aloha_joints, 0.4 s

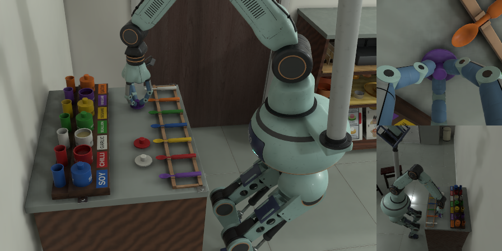R joints 21 26 107 6 38 -132, 425 -170 26, 0 0 -100, -30 96 0, 11, tips 0 -14 145, 12 7 145, -11 6 145. Torso joints 224. Base. Camera 508 1052 776, -18 -80 -57, -98 19 4
[0.362, 0.461, 1.864, 0.100, 0.655, -2.307, 0.08, 0.000, -0.014, 0.145, 0.012, 0.007, 0.145, -0.011, 0.006, 0.145, 0.224, 0.000, 0.000, 0.000]

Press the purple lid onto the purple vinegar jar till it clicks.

[0.344, 0.477, 1.647, 0.077, 0.854, -2.261, 0.18, 0.000, 0.013, 0.128, -0.021, -0.012, 0.117, 0.022, -0.012, 0.117, 0.224, 0.000, 0.000, 0.000]
